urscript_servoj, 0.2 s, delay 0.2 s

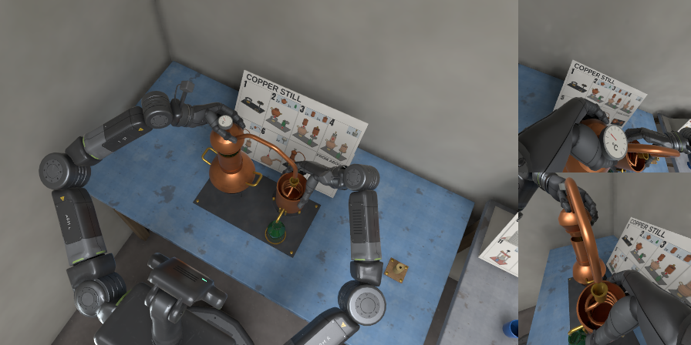R joints 114 27 -75 58 128 -84 -2, 601 -63 208, -53 34 -78, 60 79 -7, 87, tips 14 -7 124, 21 95 125, 4 96 126, -13 93 121, -28 91 109. L joints 135 49 -88 87 -66 59 -93, 622 130 339, 1 -90 -43, -90 -19 39, 52, tips 16 -10 124, 21 -71 125, 4 -82 126, -12 -84 122, -27 -88 109. Torso joints 106. Base. Camera 146 -206 1294, 38 21 -90, 49 -87 0
servoj([1.9912, 0.4686, -1.3100, 1.0193, 2.2331, -1.4590, -0.0284]) # right
rq_move(23) # right
set_thumb([0.014, -0.007, 0.124]) # right
set_index([0.021, 0.095, 0.125]) # right
set_middle([0.004, 0.096, 0.126]) # right
set_ring([-0.013, 0.093, 0.121]) # right
set_little([-0.028, 0.091, 0.109]) # right
servoj([2.3519, 0.8583, -1.5399, 1.5128, -1.1594, 1.0287, -1.6294]) # left
rq_move(117) # left
set_thumb([0.016, -0.010, 0.124]) # left
set_index([0.021, -0.071, 0.125]) # left
set_middle([0.004, -0.082, 0.126]) # left
set_ring([-0.012, -0.084, 0.122]) # left
set_little([-0.027, -0.088, 0.109]) # left
set_torso([0.106])
set_base([0.000, 0.000, 0.0000])

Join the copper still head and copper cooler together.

servoj([1.9915, 0.4679, -1.3097, 1.0176, 2.2336, -1.4601, -0.0287]) # right
rq_move(62) # right
set_thumb([0.014, 0.030, 0.126]) # right
set_index([0.020, 0.066, 0.124]) # right
set_middle([0.005, 0.079, 0.124]) # right
set_ring([-0.011, 0.085, 0.122]) # right
servoj([2.3689, 0.8582, -1.5767, 1.5245, -1.1609, 1.0232, -1.6312]) # left
rq_move(157) # left
set_thumb([0.016, -0.020, 0.124]) # left
set_index([0.021, -0.070, 0.125]) # left
set_middle([0.005, -0.073, 0.124]) # left
set_ring([-0.012, -0.081, 0.122]) # left
set_little([-0.028, -0.087, 0.109]) # left
